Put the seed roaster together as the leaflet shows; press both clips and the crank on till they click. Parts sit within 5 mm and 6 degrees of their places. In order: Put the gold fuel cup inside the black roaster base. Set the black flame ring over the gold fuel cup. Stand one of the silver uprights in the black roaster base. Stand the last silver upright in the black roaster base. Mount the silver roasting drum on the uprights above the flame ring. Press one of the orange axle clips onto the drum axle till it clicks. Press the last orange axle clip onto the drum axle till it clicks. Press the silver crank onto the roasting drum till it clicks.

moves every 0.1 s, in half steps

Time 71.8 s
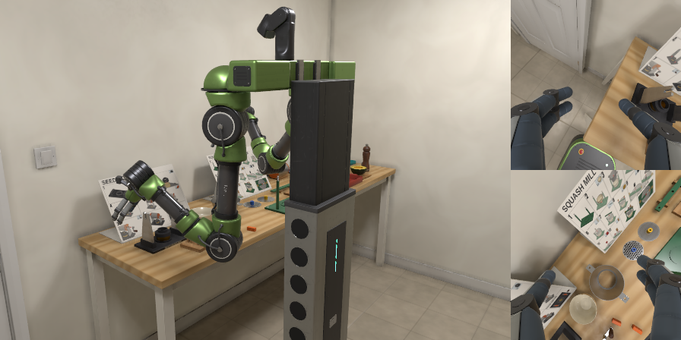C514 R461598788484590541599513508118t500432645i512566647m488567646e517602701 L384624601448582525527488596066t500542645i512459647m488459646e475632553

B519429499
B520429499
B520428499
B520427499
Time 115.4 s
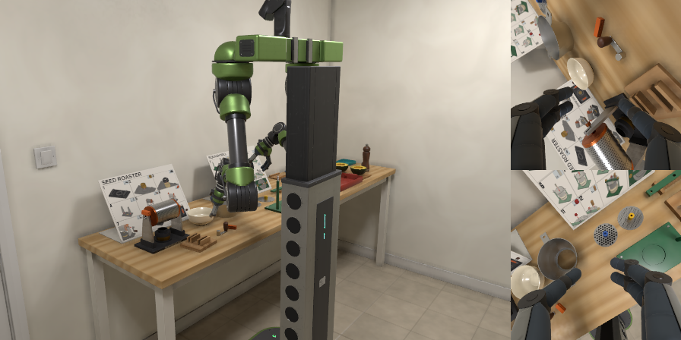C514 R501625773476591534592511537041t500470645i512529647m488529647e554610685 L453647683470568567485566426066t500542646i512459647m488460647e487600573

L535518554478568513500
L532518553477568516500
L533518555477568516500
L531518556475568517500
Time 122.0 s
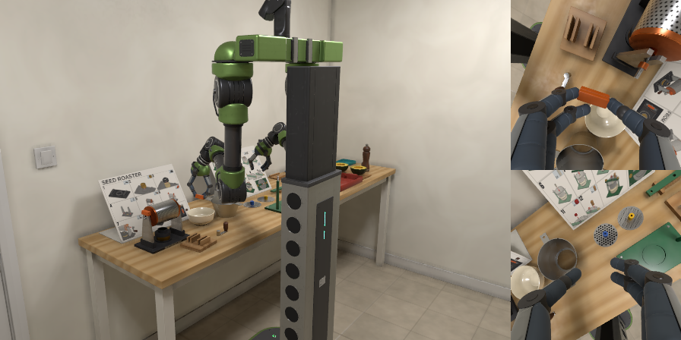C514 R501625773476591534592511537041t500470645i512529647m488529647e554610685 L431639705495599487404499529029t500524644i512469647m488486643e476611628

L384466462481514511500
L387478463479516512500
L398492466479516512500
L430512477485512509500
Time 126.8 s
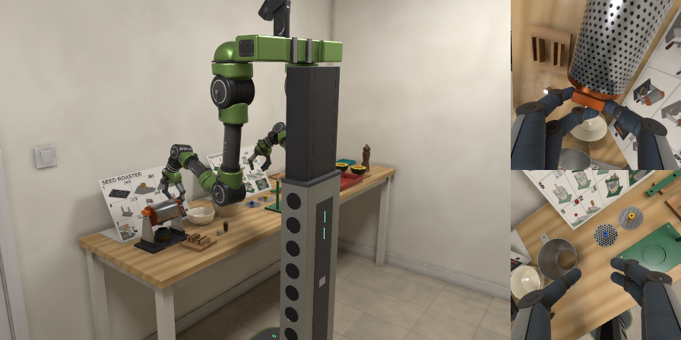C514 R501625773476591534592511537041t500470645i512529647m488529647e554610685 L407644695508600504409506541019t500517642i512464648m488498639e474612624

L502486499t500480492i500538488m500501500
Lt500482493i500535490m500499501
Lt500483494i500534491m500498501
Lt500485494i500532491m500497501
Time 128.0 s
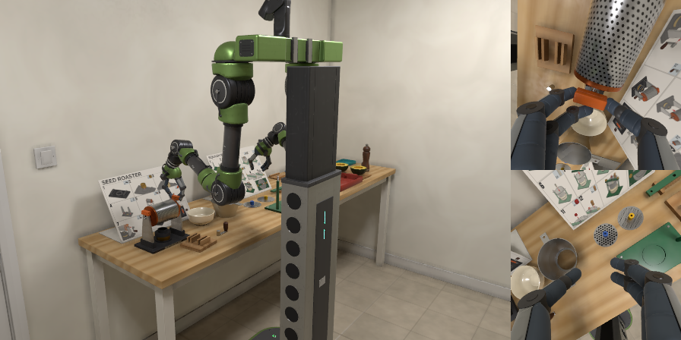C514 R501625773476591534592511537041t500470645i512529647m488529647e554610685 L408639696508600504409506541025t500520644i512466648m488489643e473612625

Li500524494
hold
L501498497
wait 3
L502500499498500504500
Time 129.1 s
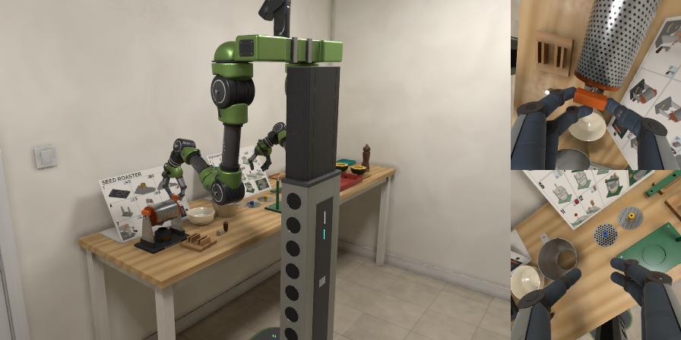C514 R501625773476591534592511537041t500470645i512529647m488529647e554610685 L408639696503600497409504540026t500520644i512466648m488489643e472612626

L504504502487502510500
L502504503489502509500
L502504503489502509500
L502504503487500510500
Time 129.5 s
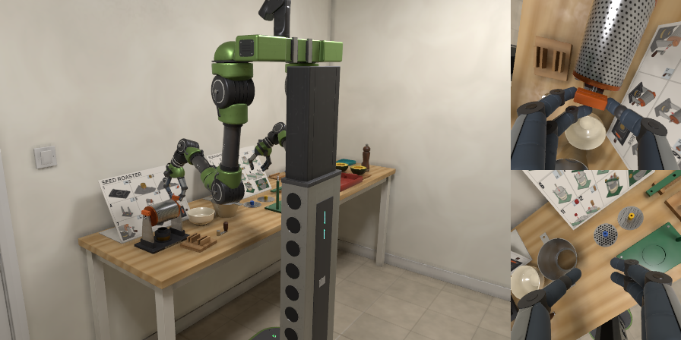C514 R501625773476591534592511537041t500470645i512529647m488529647e554610685 L408640696498600490409502541026t500520644i512466648m488488643e472611628

L504504502486500508500
L504504502486500508500
L504504502487500510500
L504504502487500510500
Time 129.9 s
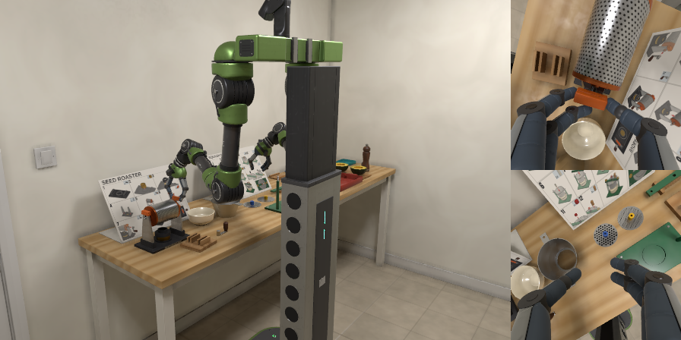C514 R501625773476591534592511537041t500470645i512529647m488529647e554610685 L408640697493598483409501541026t500520644i512466648m488488643e472611629

L504504502487500510500
L504504502489500509500
L502504503489502509500
L504504502489502509500
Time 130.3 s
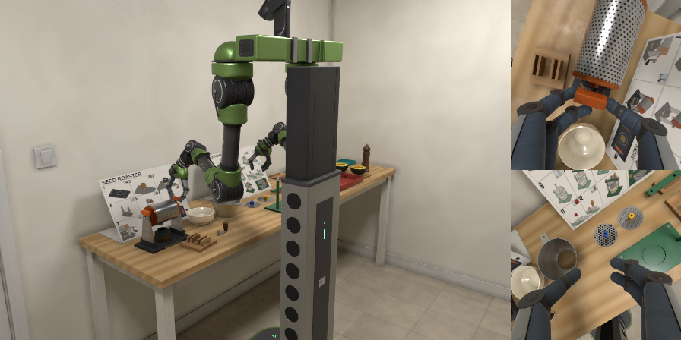C514 R501625773476591534592511537041t500470645i512529647m488529647e554610685 L408641698487596475409498541026t500520644i512466648m488488643e472611631

L503504501488500507500
L502506499491500505500
L502510499
L499510498
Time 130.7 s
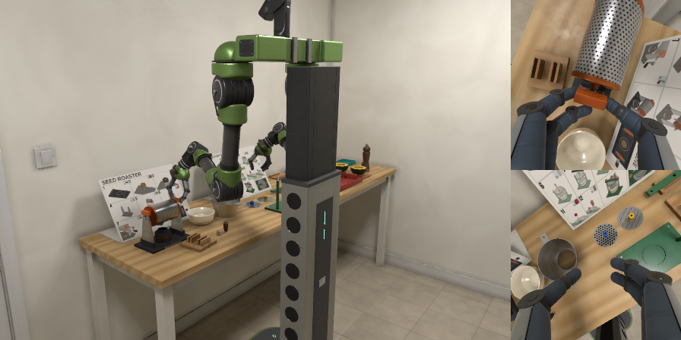C514 R501625773476591534592511537041t500470645i512529647m488529647e554610685 L408643698484594471409498542026t500520644i512466648m488488643e472611632

L500510496
L498506492
L497504490
L495502491
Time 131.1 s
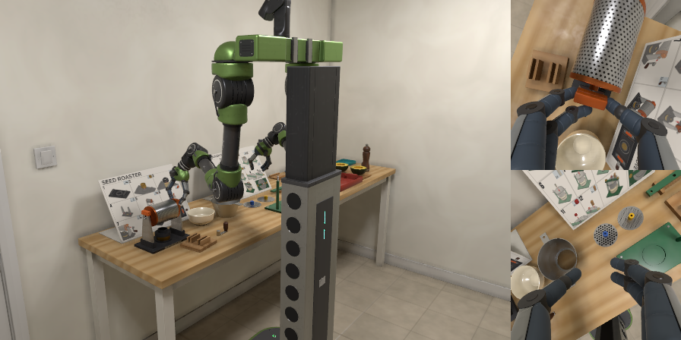C514 R501625773476591534592511537041t500470645i512529647m488529647e554610685 L408644697484594471409498542026t500520644i512466648m488488643e472611632

L495500491502500499500
L494498490510500494500
L494498490518500487500
L493498488527500479500
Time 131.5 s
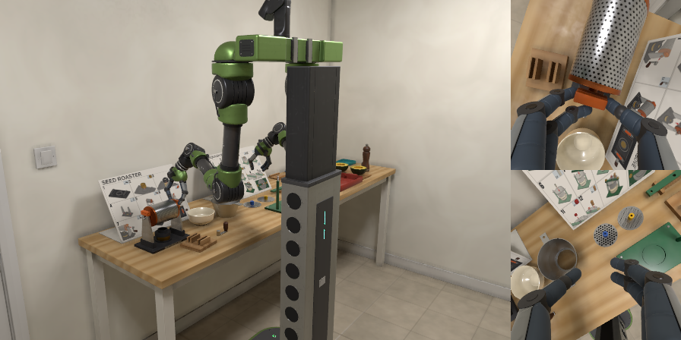C514 R501625773476591534592511537041t500470645i512529647m488529647e554610685 L407644696489597477409499542026t500520644i512466648m488488643e472611630

L496500489534500475500
L497500490536500474500
L499502494534500475500
L502504499525500483500
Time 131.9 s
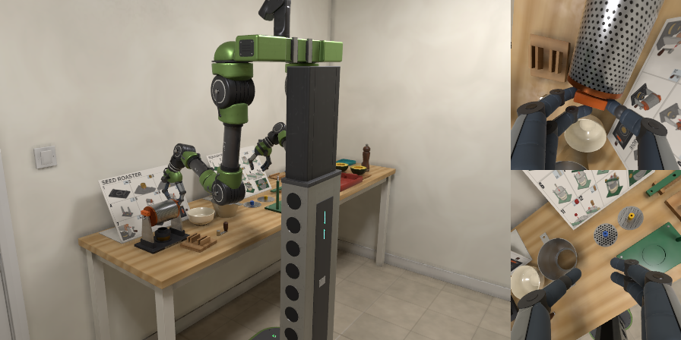C514 R501625773476591534592511537041t500470645i512529647m488529647e554610685 L406644695504600497409505542026t500520644i512466648m488488643e473612626

L504504502514500489500
L504504502
L503504501
hold
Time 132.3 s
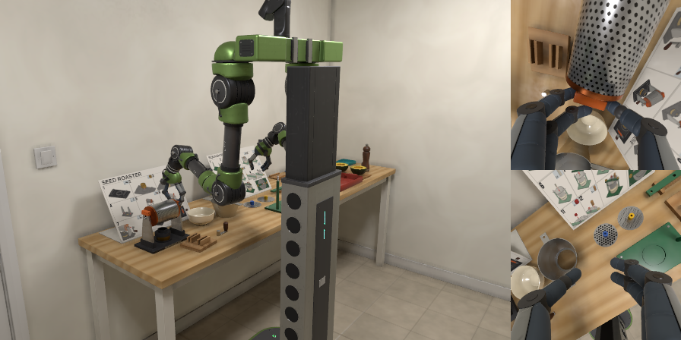C514 R501625773476591534592511537041t500470645i512529647m488529647e554610685 L407645696507600501410506542026t500520644i512466648m488488643e473612625

hold
Lt500492497i500518496
Lt500497499i500506499
Lt500501500i500499500m500499500
Lt500502500i500498500m500498500
Lt500503500i500497500m500496500
Lt500504500i500496500m500495500
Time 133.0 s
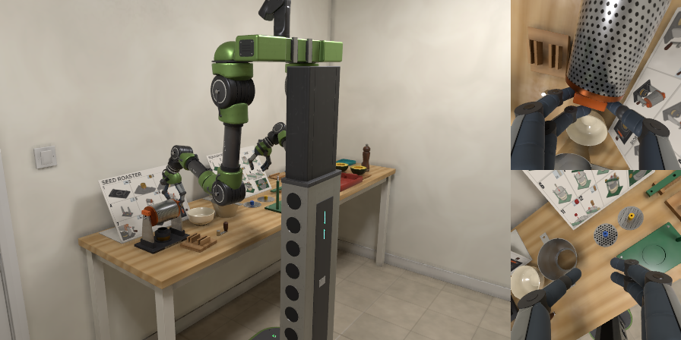C514 R501625773476591534592511537041t500470645i512529647m488529647e554610685 L407646696507600501410506542032t500523644i512463648m488486643e473612625

Lt500512501i500492499m500483502
Li500496499m500483503
Li500500499m500485503
Li500505500
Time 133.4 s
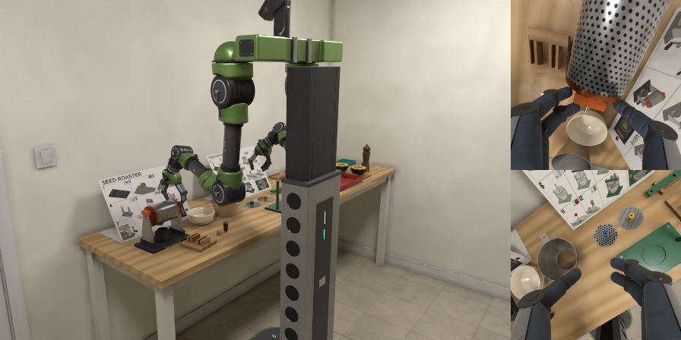C514 R501625773476591534592511537041t500470645i512529647m488529647e554610685 L407646696507600501410506542053t500534645i512459647m488469646e473612625

L502496499i500507500m500496501
L502484499t500501500
L502470499501498502500m500498500
L503464498501492502500
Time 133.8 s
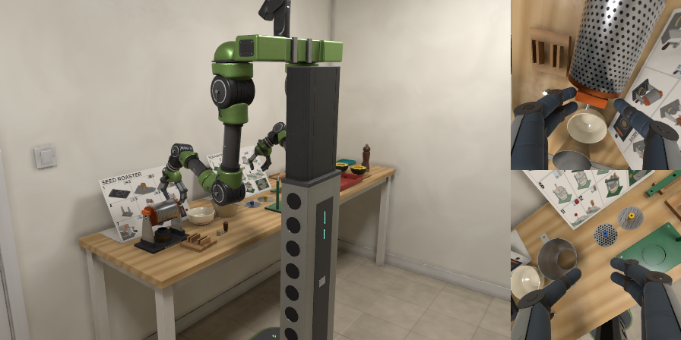C514 R501625773476591534592511537041t500470645i512529647m488529647e554610685 L407643696507600501409505542052t500535645i512465647m488466647e473612625

L507468496500486500500t500496501i500500499m500505500
L509478495500480500500t500488500m500512500
L509486492498476501500i500499500m500512500
L508494493498482501500t500488500m500512500
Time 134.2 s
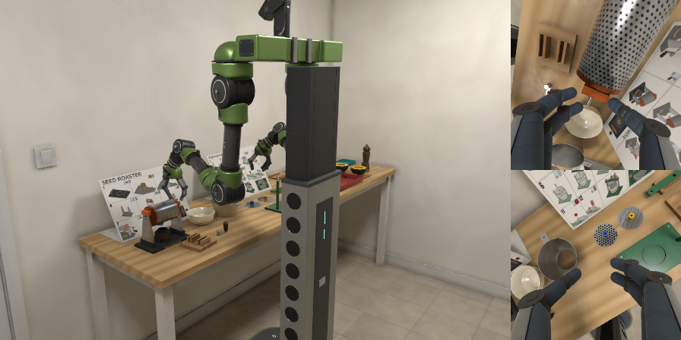C514 R501625773476591534592511537041t500470645i512529647m488529647e554610685 L408639695506600502406505533039t500526645i512465646m488475647e473612626

Lt500490497i500512499m500507498
Lt500498500i500503500m500503500
Lt500497500i500510500m500504500
L502498499i500511501
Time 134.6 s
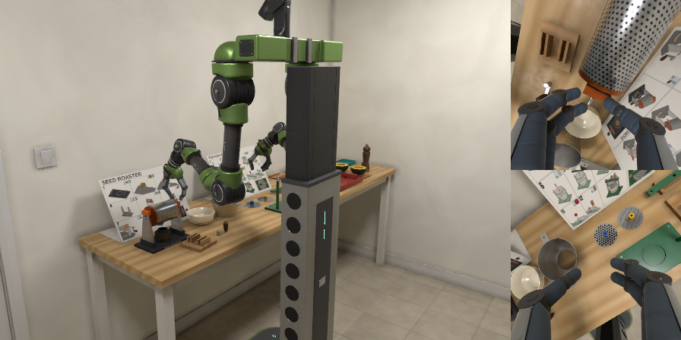C514 R501625773476591534592511537041t500470645i512529647m488529647e554610685 L408639695506600501404505529025t500519645i512472646m488482646e473612626

hold
Lt500496499i500504499m500504499
Lt500484494i500510496m500513496
Lt500500501i500504500m500500501
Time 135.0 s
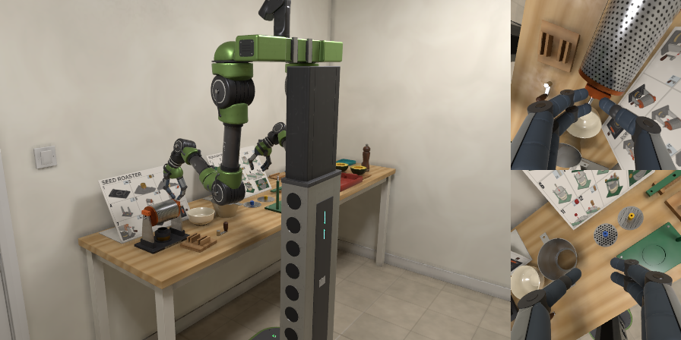C514 R501625773476591534592511537041t500470645i512529647m488529647e554610685 L408639695506600501404505529006t500510642i512483645m488490645e473612626

Lt500495499i500507499m500504499
Lt500508503i500500502m500494502
hold
hold
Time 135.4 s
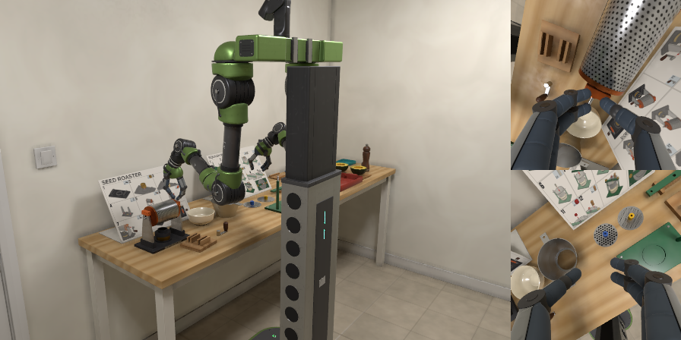C514 R501625773476591534592511537041t500470645i512529647m488529647e554610685 L408639695506600501404505529013t500515645i512484647m488486646e473612626

L501504497t500503501
L502508499
L502514499m500499500
L502516499
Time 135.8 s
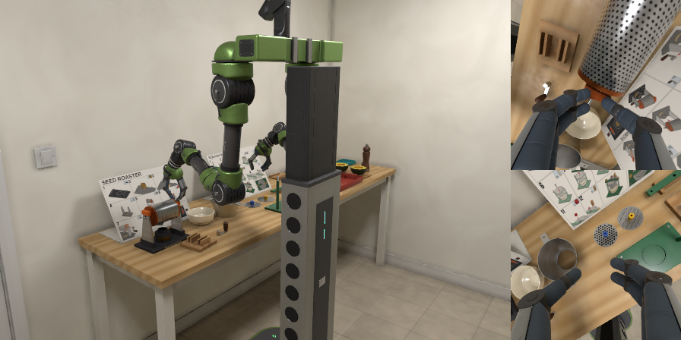C514 R501625773476591534592511537041t500470645i512529647m488529647e554610685 L408640695506600501404505529015t500516645i512484647m488484647e473612626

hold
hold
hold
L502518496t500502501
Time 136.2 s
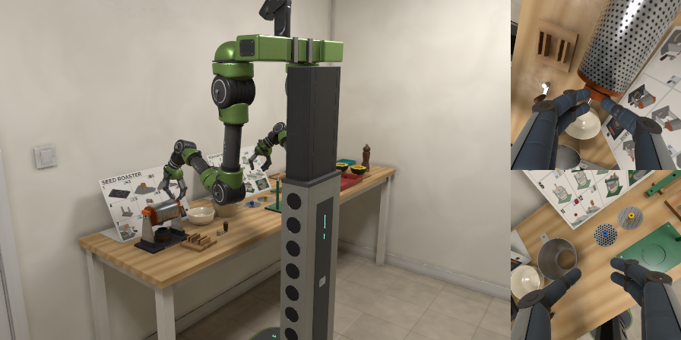C514 R501625773476591534592511537041t500470645i512529647m488529647e554610685 L408640695505600502404504529015t500516645i512484647m488484647e473612625

L502522496
L502526496
L503528498t500503501
Lt500503502
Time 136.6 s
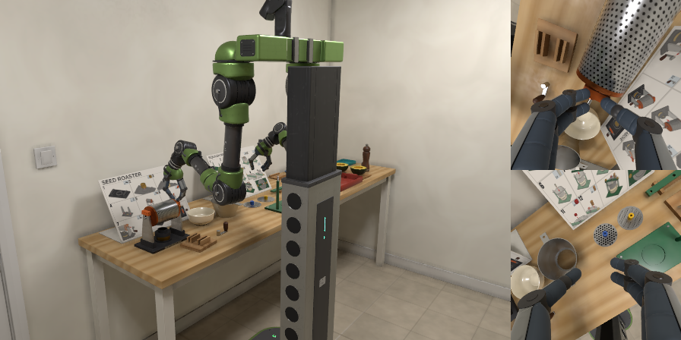C514 R501625773476591534592511537041t500470645i512529647m488529647e554610685 L408641695504600502404504529015t500516644i512483646m488484647e473612625

hold
L502526496500500496500t500499500i500503499m500504499
Lt500492497i500508497m500509497
Lt500486494i500513496m500513495
Lt500485494i500513496m500511495
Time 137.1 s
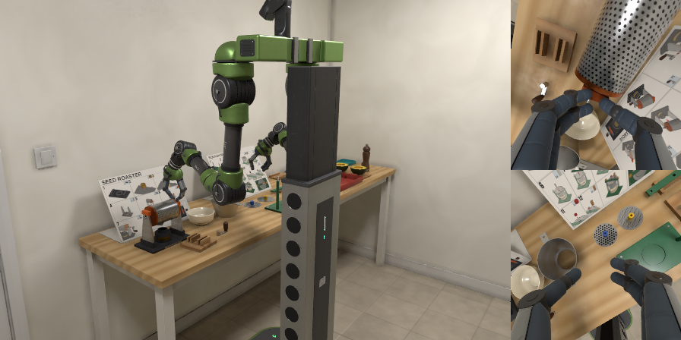C514 R501625773476591534592511537041t500470645i512529647m488529647e554610685 L408641695504600502404504529004t500511642i512488644m488491644e473612625

hold
Lt500498500i500504501m500501500
L500516500t500503503i500499503m500497502
L498518501t500507504i500496504m500495502
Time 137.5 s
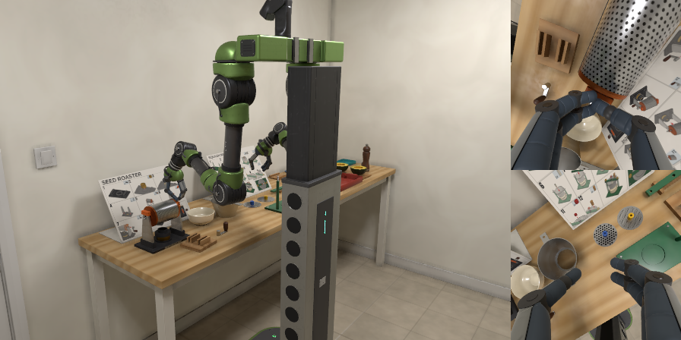C514 R502625773476591534592511537041t500470645i512529647m488529647e554610685 L409642695506600501404505528000t500503639i512493641m488493644e473612625

L498522501t500509504i500495504m500494502
L497526499t500510505i500494505m500495502
L499530498t500511506m500496502
L499532498t500512506i500493505m500497501
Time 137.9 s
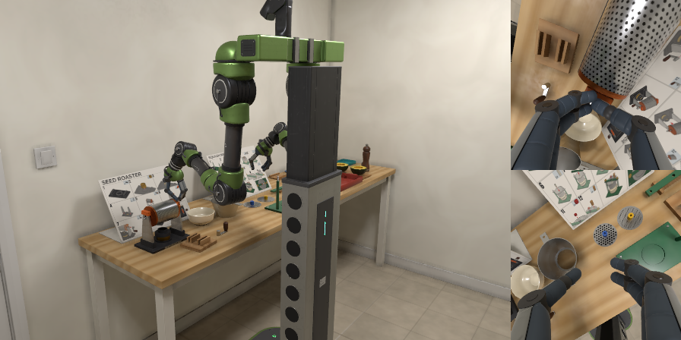C514 R502624773475591534592511537041t500470645i512529647m488529647e554610685 L409642695505600501404505528000t500503639i512493641m488488646e473612625

hold
Lm500498500
L497534499t500513506i500492505
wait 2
L497518499
L497502499
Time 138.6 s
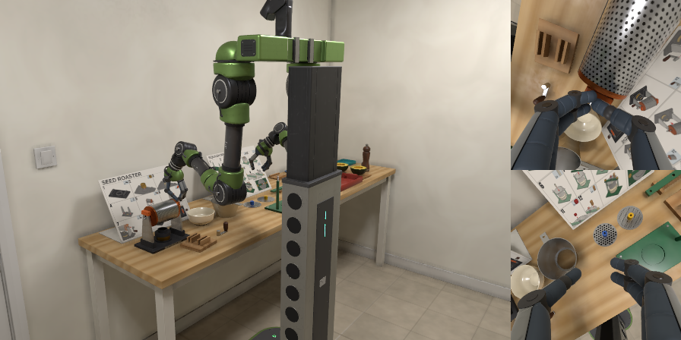C514 R502625773475591534592511537041t500470645i512529647m488529647e554610685 L409642695505600501404505528000t500503639i512493641m488486646e473612625

L497490499
L499480498m500499501
L502482499t500513504i500490503m500494501
Lt500517502i500485502m500486501
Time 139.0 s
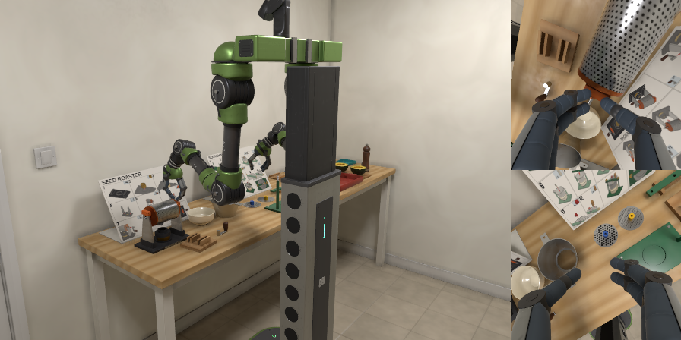C514 R501625774476591534592511537041t500470645i512529647m488529647e554610685 L408639695506600501404506529017t500517645i512483646m488483647e473612626

Lt500520501i500481501m500482500
Lm500485500
hold
hold
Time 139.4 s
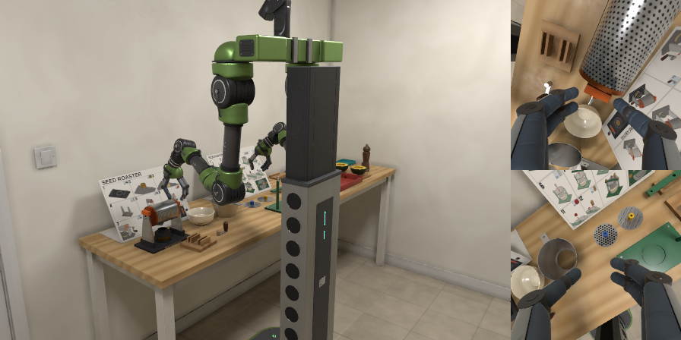C514 R501625773476591534592511537041t500470645i512529647m488529647e554610685 L409639695506600502404505529051t500534646i512467647m488467647e473612626

hold
hold
L497500499500508500500
L494504501500518500500
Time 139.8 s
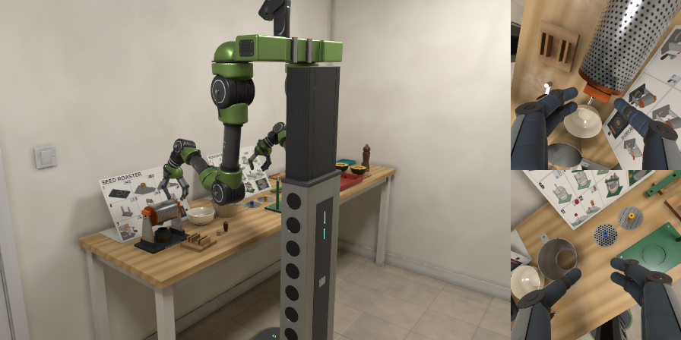C514 R501625773476591534592511537041t500470645i512529647m488529647e554610685 L408639695506600501405506529052t500535646i512466647m488466647e473612626

L492508502502524499500
L493514504502522499500
L495522503502514499500
L498526501
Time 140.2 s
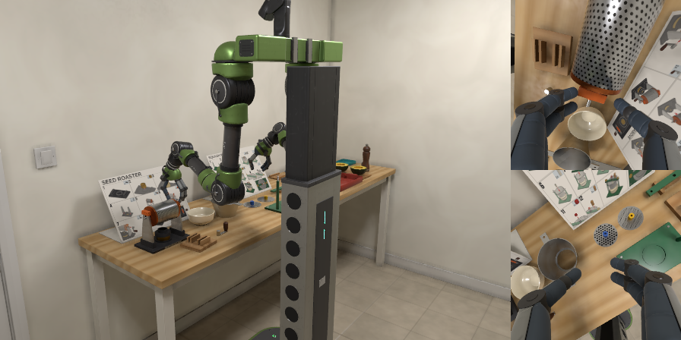C514 R501625773476591534592511537041t500470645i512529647m488529647e554610685 L407642696507600501409506541052t500535646i512466647m488466647e473612626

L501520497
hold
L502504499
Lt500495500m500504500
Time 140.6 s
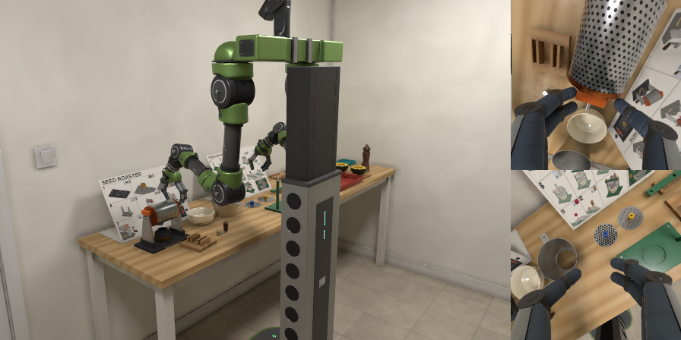C514 R501625773476591534592511537041t500470645i512529647m488529647e554610685 L407644696507600501409506542052t500535646i512465647m488466647e473612625

Lt500488500m500512500
Lt500496499i500504499m500503499
Lt500494498i500508499m500505499
Lt500491496i500513498m500506498
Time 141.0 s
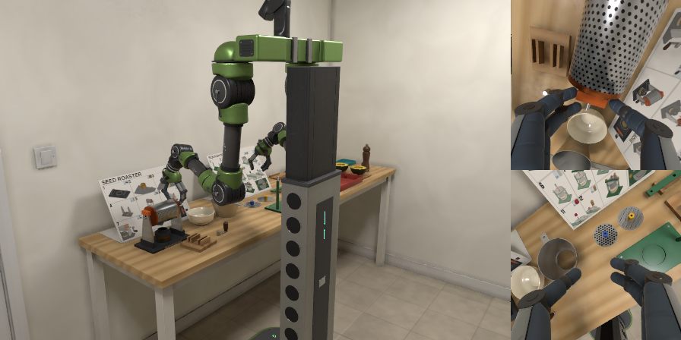C514 R501625773476591534592511537041t500470645i512529647m488529647e554610685 L407644696507600501409506542040t500527645i512467646m488473646e473612625

Lt500489497i500513498m500507498
Lt500487496i500516497m500511497
Lt500488497i500516497
Li500518496m500506499
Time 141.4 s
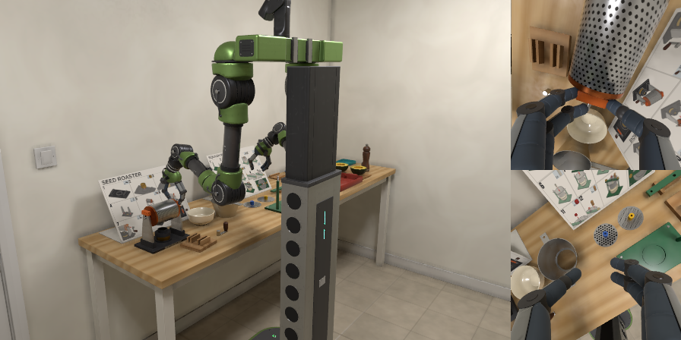C514 R501625773476591534592511537041t500470645i512529647m488529647e554610685 L407644696507600501409506542030t500522643i512468647m488483643e473612625

Lt500489497i500519496m500503500
Li500520496m500502500
Lt500489497m500502500
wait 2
L501502497
L499504498
L501500497
L502496499
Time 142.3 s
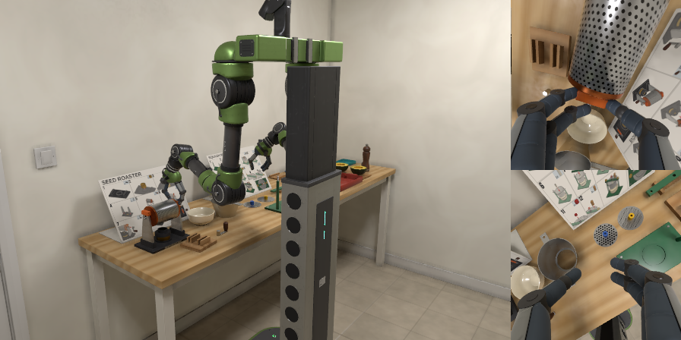C514 R501625773476591534592511537041t500470645i512529647m488529647e554610685 L407644696507600501409506542028t500522644i512468647m488487643e473612625

L502494499
hold
hold
hold
hold
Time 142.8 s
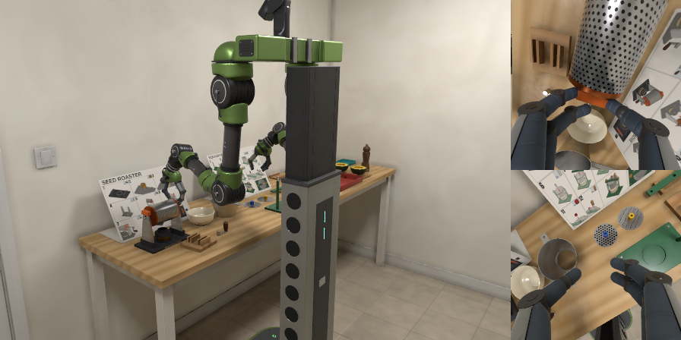C514 R501625773476591534592511537041t500470645i512529647m488529647e554610685 L407644696507600501409506542028t500522644i512468647m488487643e473612625

L502492499t500488496i500521495m500501500
L500488500
L500486500
L500486500
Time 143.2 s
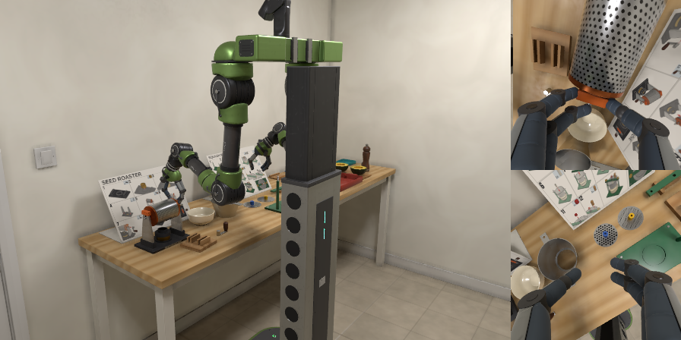C514 R501625773476591534592511537041t500470645i512529647m488529647e554610685 L407643696507600501409506542028t500522644i512468647m488487643e473612625

hold
hold
L501492497
hold
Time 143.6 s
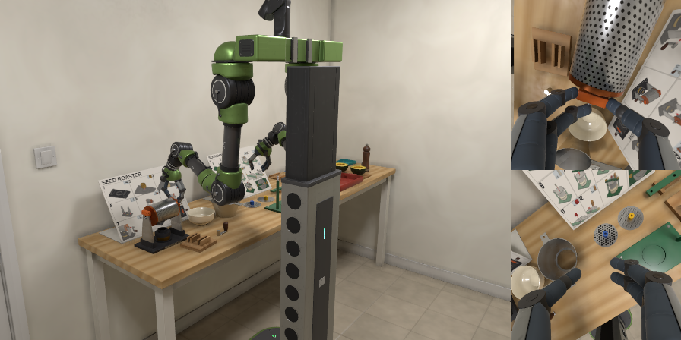C514 R501625773476591534592511537041t500470645i512529647m488529647e554610685 L407642696507600501409506542028t500522644i512468647m488487643e473612626

hold
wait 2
L502504499
L502512499
L502514499
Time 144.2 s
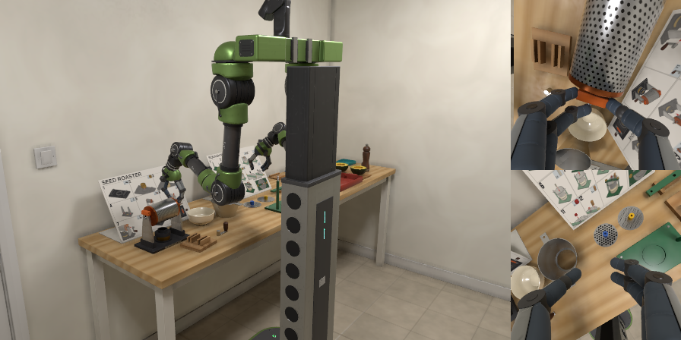C514 R501625773476591534592511537041t500470645i512529647m488529647e554610685 L407643696507600501409506542028t500522644i512468647m488487643e473612625

L502514499t500491497i500516496
Lt500497499i500506499
Lt500501500i500499500m500499500
Lt500503500i500498500m500498500
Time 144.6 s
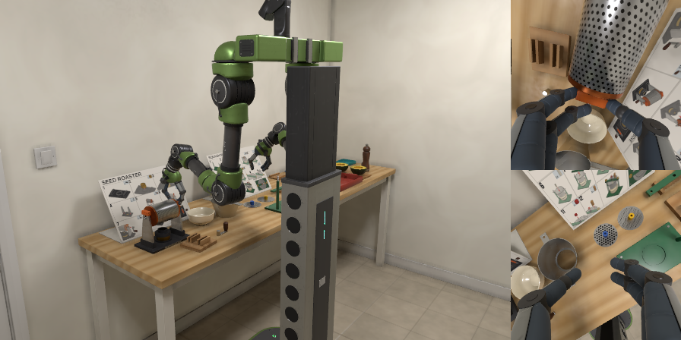C514 R501625773476591534592511537041t500470645i512529647m488529647e554610685 L407644696507600501409506542029t500523644i512466647m488487643e473612625

Lt500504500i500498500m500496500
Lt500505500i500497500m500495500
Lt500509501i500493500m500484502
Lt500508501i500494499m500484503
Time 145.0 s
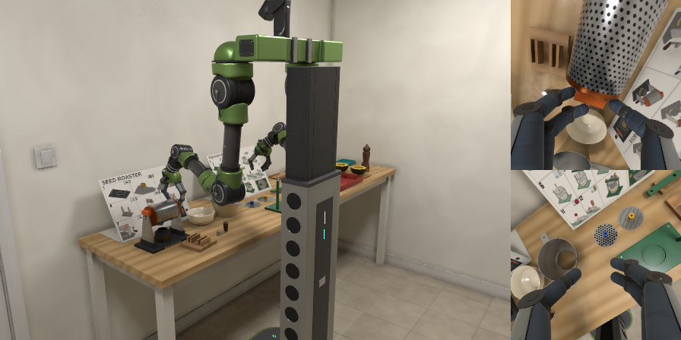C514 R501625773476591534592511537041t500470645i512529647m488529647e554610685 L407644696507600501409506542040t500528644i512462647m488481644e473612625

Lt500507501i500497499m500486503
Li500502500m500492502
L502496499t500506500i500501500m500492500
L502478499t500513500i500492500m500485500
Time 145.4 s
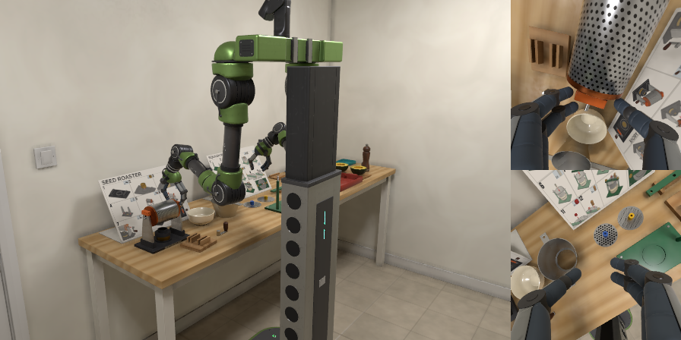C514 R501625773476591534592511537041t500470645i512529647m488529647e554610685 L407644696507600501409506542055t500536645i512460647m488467647e473612625

L501460497t500520500i500483500m500478500
L501462497t500525500i500476500m500474500
Lt500522500i500479500m500477500
L502492499i500488500
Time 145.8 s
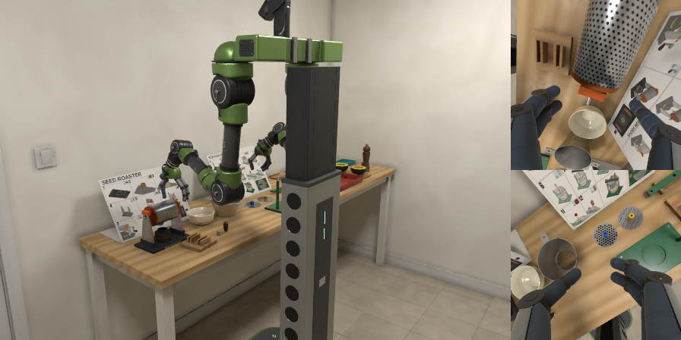C514 R501625773476591534592511537041t500470645i512529647m488529647e554610685 L407639696507600501409506542105t500561646i512438647m488440647e472612626

hold
hold
Lt500501500
L500494496505492497500
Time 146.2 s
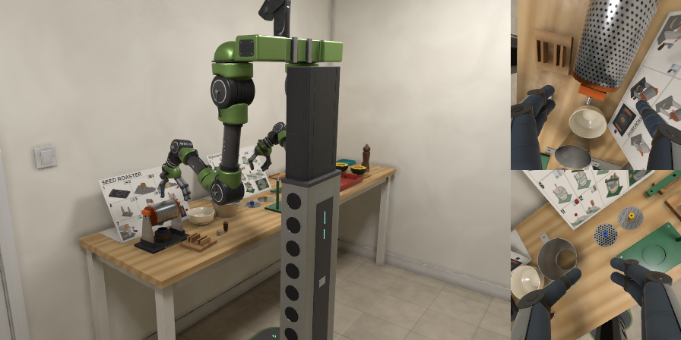C514 R501625773476591534592511537041t500470645i512529647m488529647e554610685 L407639696507600501409506542118t500568645i512433647m488433647e472611626

L497486488514478489500
L493476476521462480500
L490472464525450476500
L484470454524442474500
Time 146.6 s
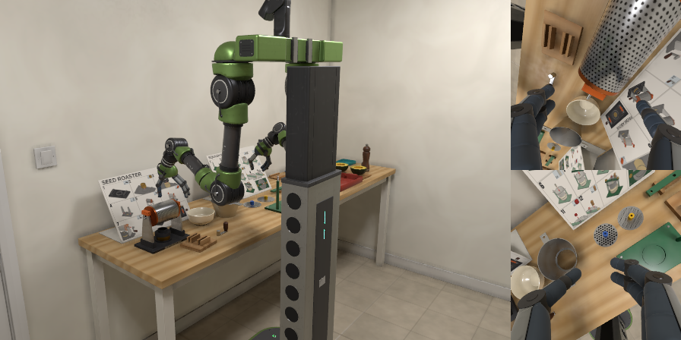C514 R501625773476591534592511537041t500470645i512529647m488529647e554610685 L406636693515598513404511525118t500568645i512433647m488433647e472612625

L481472446524438474500
L478472441522436475500
L476472437518432475500
L473470435517430478500
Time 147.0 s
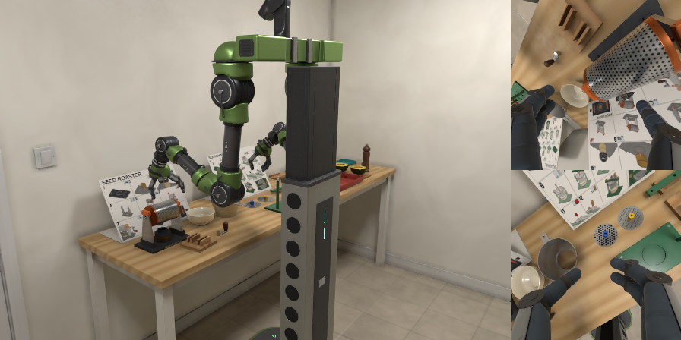C514 R501625773476591534592511537041t500470645i512529647m488529647e554610685 L402631684520592534404525491118t500568645i512433647m488433647e472612623

L469472437515428479500
L469474441516428484500
L472476445516430484500
L473478451516430488500
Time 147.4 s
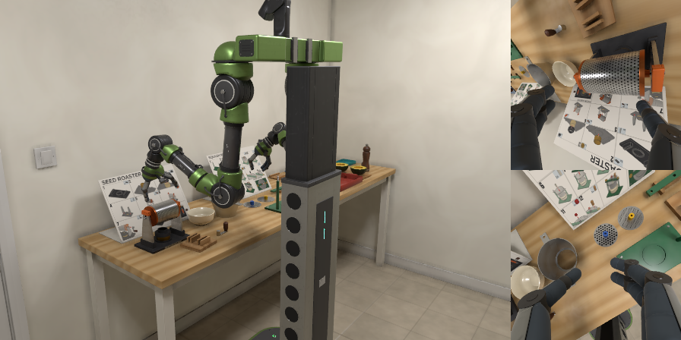C514 R501625773476591534592511537041t500470645i512529647m488529647e554610685 L396626673511585552422539452118t500568645i512433647m488433647e473612621

L475480454516432488500
L476482461517432490500
L478482467518434491500
L479484473519434493500
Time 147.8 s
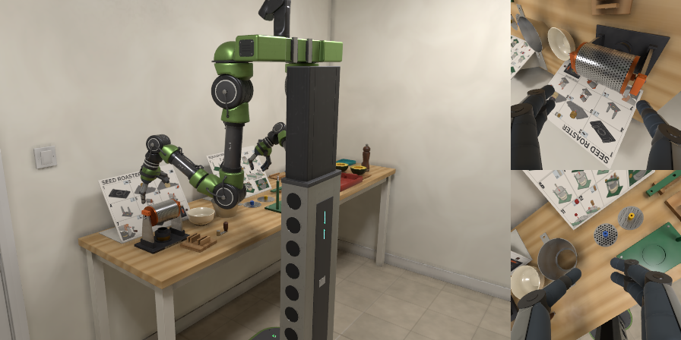C514 R501625773476591534592511537041t500470645i512529647m488529647e554610685 L391623667493579561449550430118t500568645i512433647m488433647e475612620

L481484476522436494500
L485486479522436494500
L487488482523438496500
L491488485525438495500
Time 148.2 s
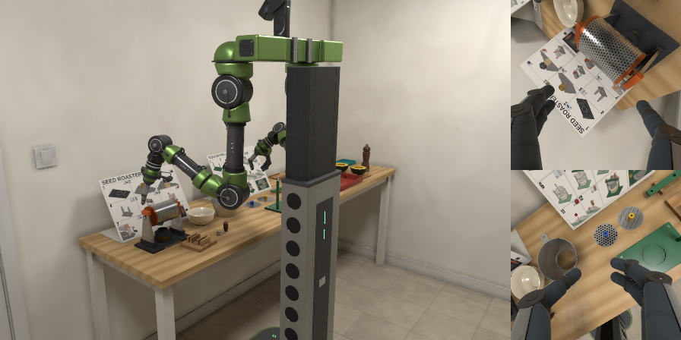C514 R501625773476591534592511537041t500470645i512529647m488529647e554610685 L388620664471571564479561423118t500568645i512433647m488433647e479612618

L492490486526438493500
L493488488527438495500
L494490490529438494500
L496492493531438493500
